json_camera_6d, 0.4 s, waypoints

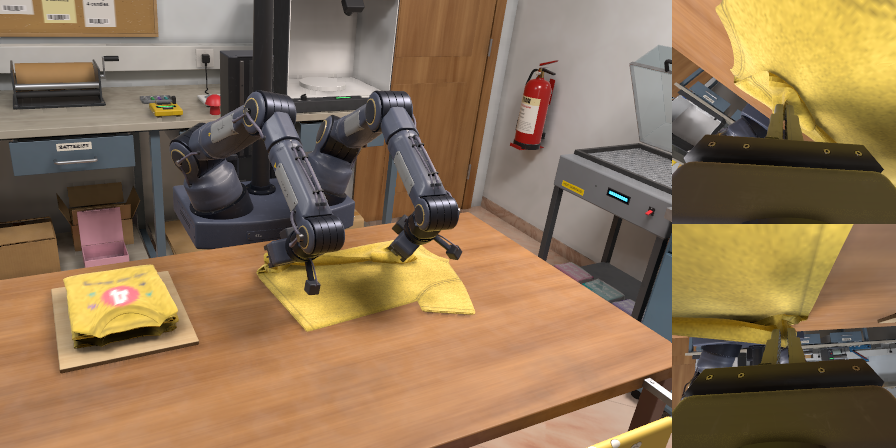R -126 76 1315, -45 25 86, -85 17 -49, 10. L 144 57 1401, -25 35 90, -63 65 -42, 3. Base. Camera 672, 7 -91 -42
{"right": {"position": [-0.126, 0.076, 1.315], "rotation": [0.269, 0.953, -0.140, -0.854, 0.169, -0.492], "gripper": 0.010}, "left": {"position": [0.144, 0.057, 1.401], "rotation": [0.740, 0.670, -0.058, -0.626, 0.654, -0.424], "gripper": 0.003}, "base": [0.000, 0.000, 0.000]}

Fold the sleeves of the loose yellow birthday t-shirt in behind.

{"right": {"position": [-0.126, 0.077, 1.315], "rotation": [0.268, 0.953, -0.141, -0.853, 0.167, -0.494], "gripper": 0.018}, "left": {"position": [0.144, 0.057, 1.401], "rotation": [0.740, 0.670, -0.058, -0.626, 0.655, -0.423], "gripper": 0.018}, "base": [0.000, 0.000, 0.000]}
